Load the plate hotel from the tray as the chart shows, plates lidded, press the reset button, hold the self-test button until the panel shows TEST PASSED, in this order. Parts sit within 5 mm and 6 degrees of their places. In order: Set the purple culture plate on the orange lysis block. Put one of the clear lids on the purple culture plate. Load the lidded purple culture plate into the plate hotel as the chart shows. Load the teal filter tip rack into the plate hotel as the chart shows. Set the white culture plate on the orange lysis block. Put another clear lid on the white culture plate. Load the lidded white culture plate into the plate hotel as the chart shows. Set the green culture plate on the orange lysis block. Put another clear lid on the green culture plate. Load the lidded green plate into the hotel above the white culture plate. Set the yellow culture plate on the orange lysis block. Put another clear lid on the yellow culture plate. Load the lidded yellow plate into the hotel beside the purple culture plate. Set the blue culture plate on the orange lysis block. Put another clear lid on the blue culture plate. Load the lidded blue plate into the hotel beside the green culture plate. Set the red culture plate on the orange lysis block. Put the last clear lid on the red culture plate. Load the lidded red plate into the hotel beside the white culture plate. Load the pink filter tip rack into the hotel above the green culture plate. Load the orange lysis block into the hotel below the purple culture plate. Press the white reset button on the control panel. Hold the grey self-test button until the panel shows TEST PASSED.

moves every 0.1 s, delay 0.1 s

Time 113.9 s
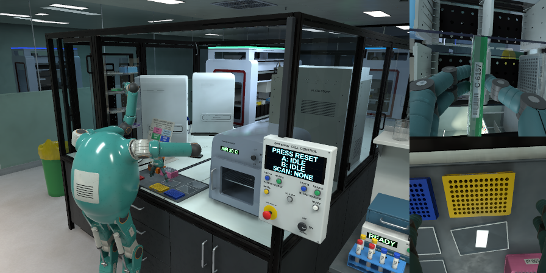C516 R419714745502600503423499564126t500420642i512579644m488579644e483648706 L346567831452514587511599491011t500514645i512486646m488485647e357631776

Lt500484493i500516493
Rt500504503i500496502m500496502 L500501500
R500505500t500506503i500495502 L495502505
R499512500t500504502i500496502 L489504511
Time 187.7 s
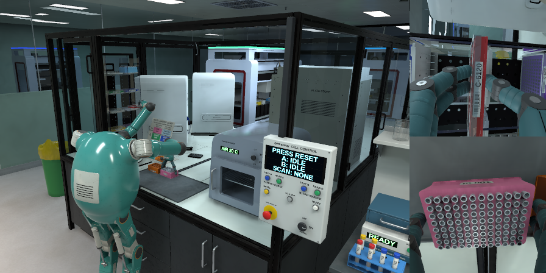C516 R429726808500600500424499565126t500424645i512575647m488575646e456657739 L368606862452513587510599491012t500514644i512486646m488485646e351649780

L476509523501499501500
L478509521501499501500
L484509515
L491508509
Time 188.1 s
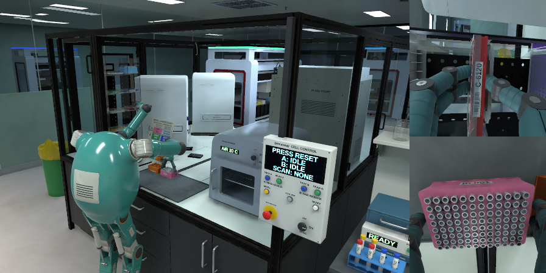C516 R429726808500600500424500565126t500424645i512575647m488575646e456657739 L358610871450512586509599492012t500514644i512486646m488485646e345652784

R500500500 L496505504
hold
hold
L499500497500501500500
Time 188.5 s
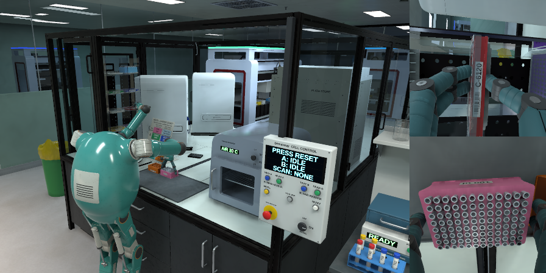C516 R429726808500600500424500565126t500424645i512575647m488575646e456657739 L356611873450512586509599492012t500514644i512486646m488485646e343654785

L498500496500503500500
L498501497
L499500499
hold
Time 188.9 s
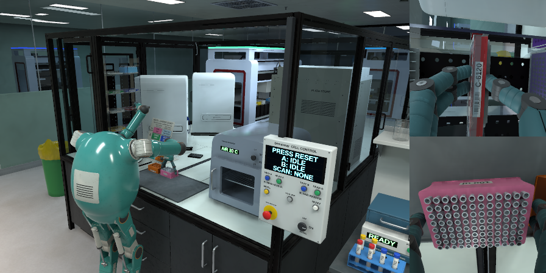C516 R429726808500600500424500565126t500424645i512575647m488575646e456657739 L355612872453512587509599492012t500514644i512486646m488485646e342656785

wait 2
L500501500t500492497i500507497m500507497
Lt500499500i500501500m500501500
L500501500t500502500i500498500m500498500
L500501500t500503500i500497500m500497500
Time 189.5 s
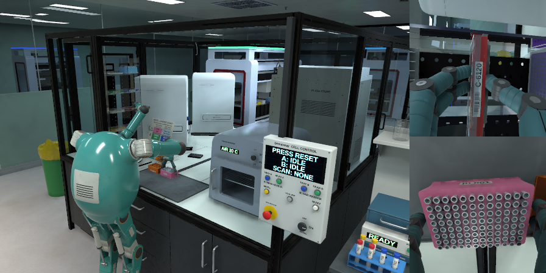C516 R429726808500600500424500565126t500424645i512575647m488575646e456657739 L355612872453512587509599492013t500515645i512485646m488484646e342656785

L501502499t500504500i500497500m500496500
L504501497t500506500i500494500m500494500
L515501489500499499500t500506500
L524501482499498498500i500496500
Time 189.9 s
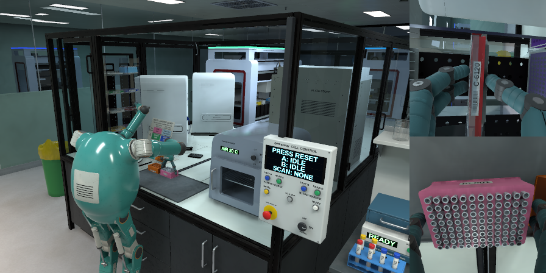C516 R429726808500600500424500565126t500424645i512575647m488575646e456657739 L356612871453512587509599492021t500519645i512481647m488480646e343657785

L519507486t500503501
L508513494
L498512502i500499500
L494504504
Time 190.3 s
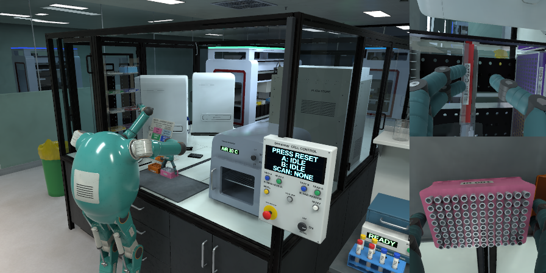C516 R429726808500600500424499565126t500424645i512575647m488575646e456657739 L363616866451513586511599491030t500524645i512478647m488477646e347657781

L493501505
L493501506
L492500507
L491500508
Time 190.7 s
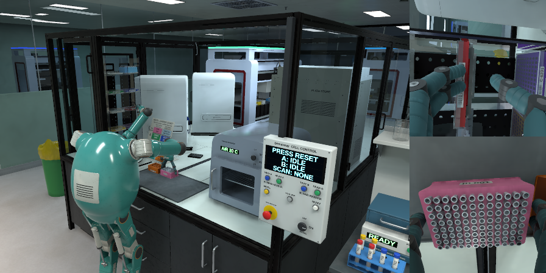C516 R429726808500600500424499565126t500424645i512575647m488575646e456657739 L361617868451513586511599491030t500525646i512477647m488477646e345658782

L491500507
L492501506
L494502505
L496502504
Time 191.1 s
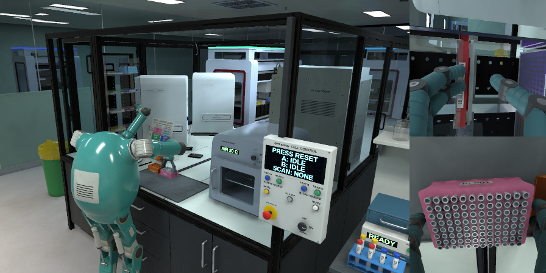C516 R429726808500600500424500565126t500424645i512575647m488575646e456657739 L357617871451513586511599491030t500525646i512477647m488477646e343659784

hold
L501501500
L506500495
L511499490
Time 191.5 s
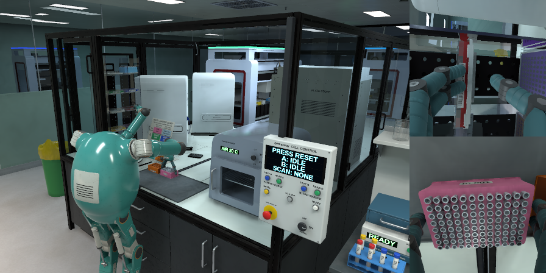C516 R429726808500600500424500565126t500424645i512575647m488575646e456657739 L356618872451513586511599491030t500525646i512477647m488477646e343659784

L512494488
L510490488
L509487489
L508488490
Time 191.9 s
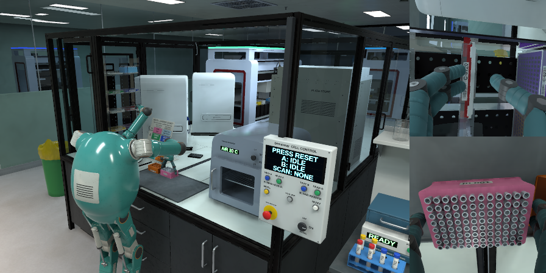C516 R429726808500600500424500565126t500424645i512575647m488575646e456657739 L361615867451513586511599491030t500525646i512477647m488477646e345658782

L505493494
L502498498
hold
hold
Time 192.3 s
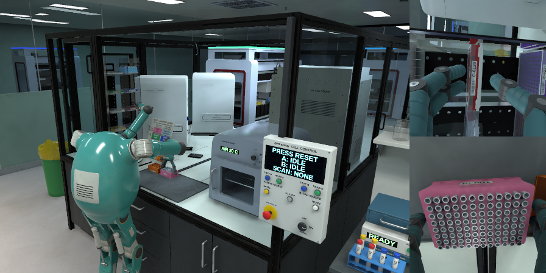C516 R429726808500600500424500565126t500424645i512575647m488575646e456657739 L363612864451513586511599491030t500525646i512477647m488477646e347655781

Rt500506500i500494500m500496500 L504500497500503500500t500504500i500496500m500496500
R501500501m500495500 L508500492500506500500t500512500i500488500m500487500
Rt500506500m500494500 L511501488500509500500t500518500i500482500m500482500
R501500501t500505500i500496499m500495500 L513504484500512500500
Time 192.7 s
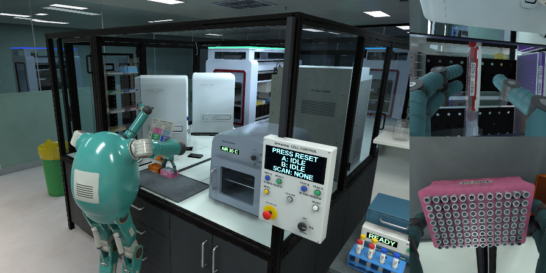C516 R429726809500600500424500565124t500429645i512570647m488570647e456657739 L365612862457513589510599490043t500531646i512471647m488470647e348657781

R500499501t500500501i500501500m500497500 L509512480500514500500
Rt500507503i500494502m500494502 L503520476500515500500
R500498500t500516505i500488504m500488504 L497530472500516500500
R500497500t500524504i500483504m500483504 L494536468500517500500
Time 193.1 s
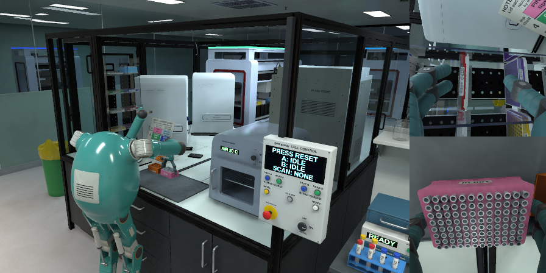C516 R429726809500600500424500565121t500430646i512569647m488568646e456657740 L369619853478513597508599488066t500543646i512459647m488459646e347670775

R500491500t500522504 L493539466500518500500
R499483499t500522503i500483503m500482503 L493539466500518500500
R497472499e504483501 L494540467500518500500
R493465500e502479504 L496540469500518500500
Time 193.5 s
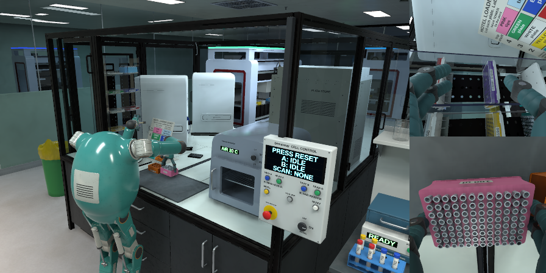C516 R429720809500600500424499565119t500432646i512568647m488568647e457655739 L367636838505513599505599487067t500543646i512459647m488459646e338693763

R481465505 L500541473500518500500
R467473509 L505542478500518501500
R459479512 L509544482500519500500
R456483513 L512546483500519500500
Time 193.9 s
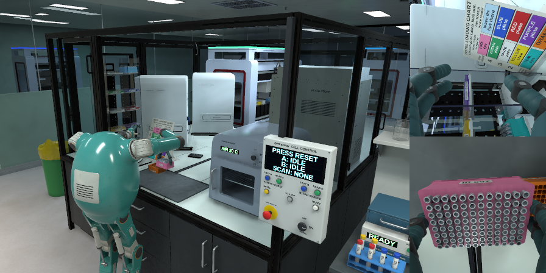C516 R418706811500600500424499565119t500432646i512568647m488567647e454647743 L368654826533513594501599487067t500543646i512459647m488459646e324710748

R458486513 L512546482500518500500
R461487512 L511545479500519500500
R471490509 L511543476501519500500e444509482
R481493506 L510540475501519499500e445504488
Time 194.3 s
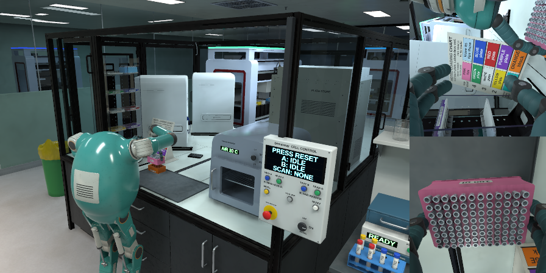C516 R400700817500600500424500564119t500432646i512568647m488567647e440644751 L374674817557512581497599488067t500543646i512459647m488459646e303719736

R491497503 L512538476500519499500e450499494
L515537477500519500500
L517534480501518500500
L517534484501517500500
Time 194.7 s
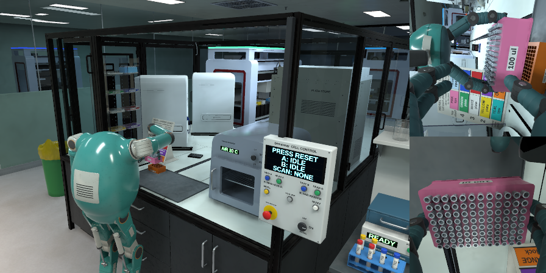C516 R397699818500600500424500565119t500432646i512568647m488567647e436643753 L381690805578510562495599490067t500543646i512459647m488459646e282719733

L513527490501512500500
L508518495500508500500
L504509497500505500500
hold
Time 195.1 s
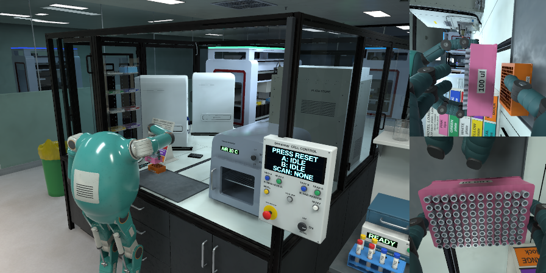C516 R397699818500600500424500565119t500432646i512568647m488567647e436643753 L386700801587509548494599492067t500543646i512459647m488459646e271715739

hold
hold
L506502506
L511503512500499500500
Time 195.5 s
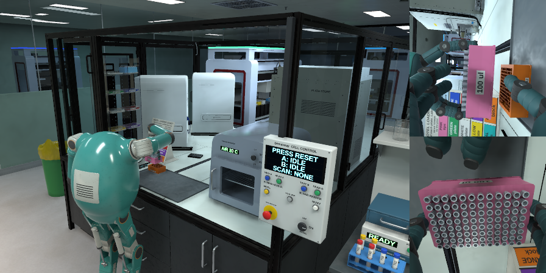C516 R397699818500600500424500565119t500432646i512568647m488567647e436643753 L386700801587510548494599492067t500543646i512459647m488459646e271715739

L514503516
L514503517
L512502515
L509501511
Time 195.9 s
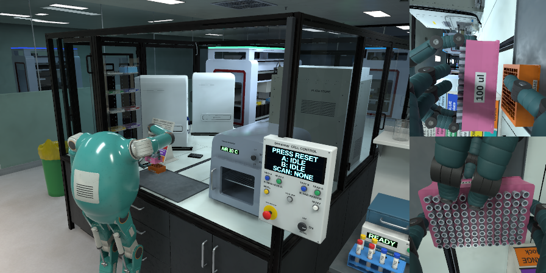C516 R397699818500600500424500565119t500432646i512568647m488567647e436643753 L392702808587509549494599492067t500543646i512459647m488459646e277715744

L505500506
hold
hold
L499500500500499500500
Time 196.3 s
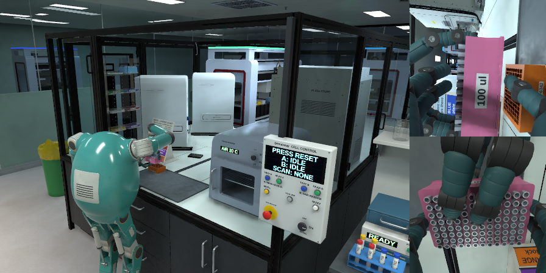C516 R397699818500600500424500565119t500432646i512568647m488567647e436643753 L394702810587509549494599492067t500543646i512459647m488459646e279714747

hold
hold
Lt500496500i500504500m500504500
Lt500495500i500505500m500505500
Li500505500m500505500
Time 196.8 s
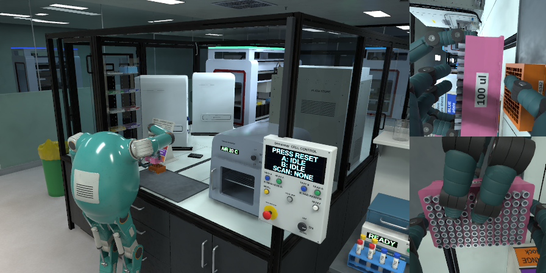C516 R397699818500600500424500565119t500432646i512568647m488567647e436643753 L394702810586509549494599492066t500542646i512459647m488459646e279715747

Lt500495500i500505500m500505500
Lt500495500i500505500m500505500
Lt500495500i500505500m500505500
Lt500495500i500505500m500505500
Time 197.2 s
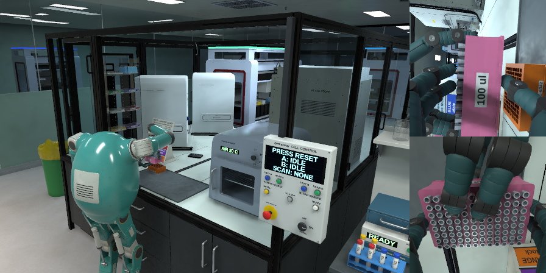C516 R397699818500600500424500565119t500432646i512568647m488567647e436643753 L394702810586509549494599492054t500536646i512465647m488465646e279715747

Lt500495500i500505500m500505500
Lt500499500i500505500m500499500
Lt500492498i500505499m500505499
Lt500485496i500510498m500511498
Lt500478493i500515496m500516496
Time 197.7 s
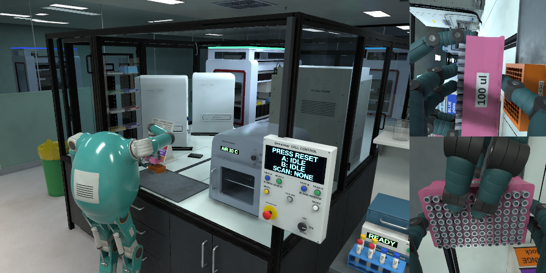C516 R397699818500600500424500565119t500432646i512568647m488567647e436643753 L394702810586509549494599492047t500533646i512469647m488467647e279715747

Lt500480494
Rt500515503i500487503m500486503 Lt500480494i500517496m500517496
R500499500t500505501i500496501m500495501
Rt500499500i500501500m500501500
R500497500t500498500i500502500m500502500
R500495500t500497500i500503500m500503500
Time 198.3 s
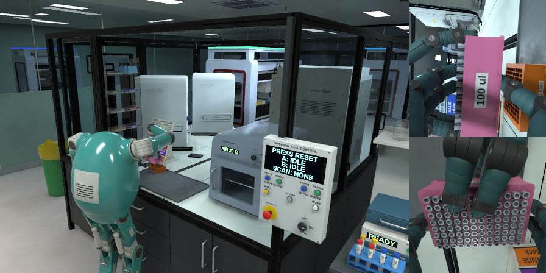C516 R397699818500600500424500565122t500430645i512569647m488569647e436643753 L394702810586509549494599492045t500531645i512469647m488468646e280715747

R500490500t500497500i500504500m500504500
R500485499t500491497i500508497m500509497
R500475499i500507497
R503468498e502480500
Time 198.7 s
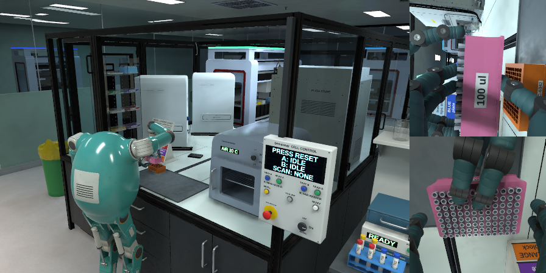C516 R397694818500600500424500565126t500424644i512575646m488575645e436641753 L394702810586510549494599492045t500531645i512469647m488468646e279715747

R512472493 L495499503500497500500
R523483487 L488498506500494500500
R534493481 L481497510500490500500
R539499477 L475493514500485500500
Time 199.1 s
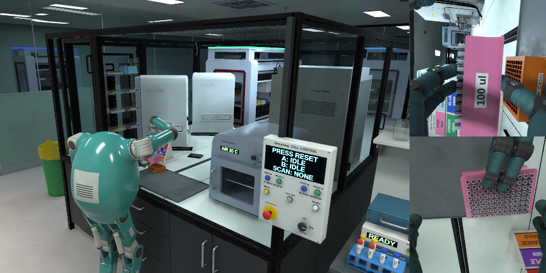C516 R404683814500600501424499565126t500420642i512578644m488579644e442635751 L390701813583510555494599491045t500531645i512469647m488468646e280716744

R541504474 L475485513500483500500
R541506473e538503472 L477475510500482500500
R535513470 L484462505500482500500
R528520467 L490452500501482500500
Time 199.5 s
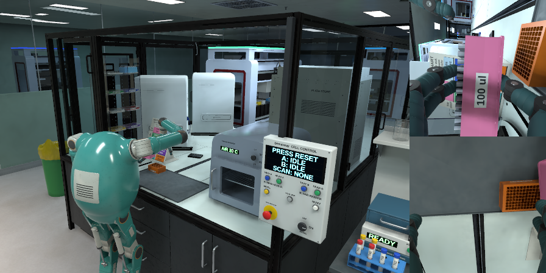C516 R422685802500600501424499565126t500419642i512578644m488579644e459636740 L379693818567510574496599490045t500531645i512469647m488468646e288720731

R520524467 L494447498501482500500
R512524470 L496446498500483500500e549492510
R507520478500499499500 L496445498500483500500e539488529
R504513486 L495445498500483500500e538483536
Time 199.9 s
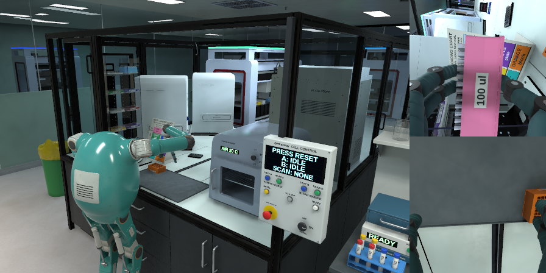C516 R430695788500600501423499564126t500419642i512578644m488579644e471642727 L376670818545510589499599489045t500531645i512469647m488468646e311719728

R502506494499500500500 L494445497500484500500e540478535
R501502498 L494445497501485500500e540472537
L493446497501486500500e538468539
L492447498501486500500e533463542
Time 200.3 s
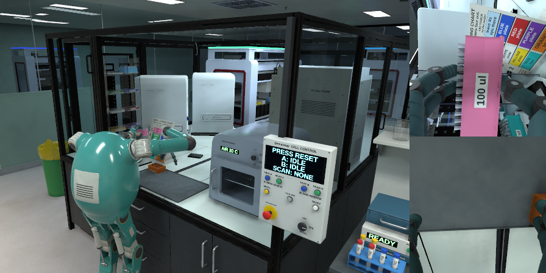C516 R431698786500600500423500564126t500419642i512578644m488579644e474643724 L372646817523510597501599490045t500531645i512469647m488468646e328710744

L492447499501487500500e530458542
L492446500501489501500e530454534
L493447501501490501500e530454525
L494446501502491501500e528453519
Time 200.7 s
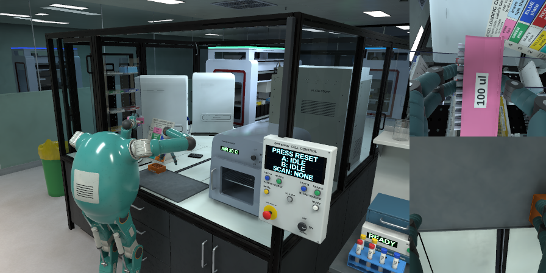C516 R431698786500600500423500564126t500419642i512578644m488579644e474643724 L368622817505509599502600491045t500531645i512469647m488468646e342692761

L494447501502491501500e526454513
L493446501502491501500
L493446502502491501500
L493447502502491501500
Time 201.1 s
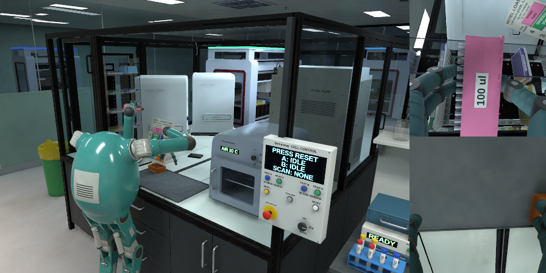C516 R431698786500600500423500564126t500419642i512578644m488579644e474643724 L365599817491507599502600494045t500531645i512469647m488468646e353670768

L493447502502492500500
L493447502502492500500
L493446502502491501500e509451501
L493446502502491501500e507452498
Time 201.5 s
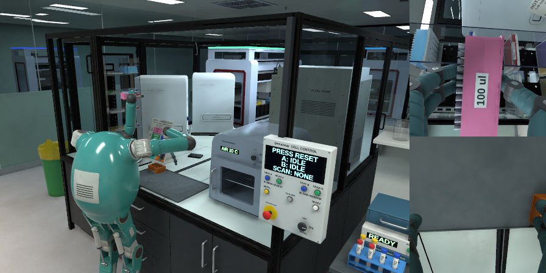C516 R431698786500600500423500564126t500419642i512578644m488579644e474643724 L361575818478505597502600496045t500531645i512469647m488468646e358647773

L494448501502492501500e502452498
L492447501502492501500e502452493
L491447505502492501500e499452492
L490450508502493501500
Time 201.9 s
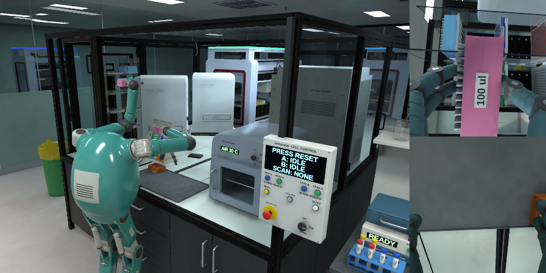C516 R431698786500600500423500564126t500419642i512578644m488579644e474643724 L358551819465502594501600498045t500531645i512469647m488468646e360625771

L485452512502493501500
L482455516501494500500
L481461518501495500500
L482465517501496501500
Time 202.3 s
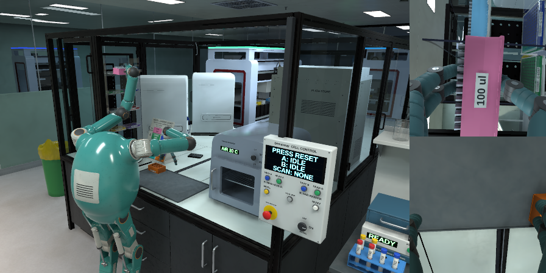C516 R431698786500600500423500564126t500419642i512578644m488579644e474643725 L351531825454501589501600499045t500531645i512469647m488468646e355603769

L487474514500497501500
L491482509
L496492504501500500500
L499497501
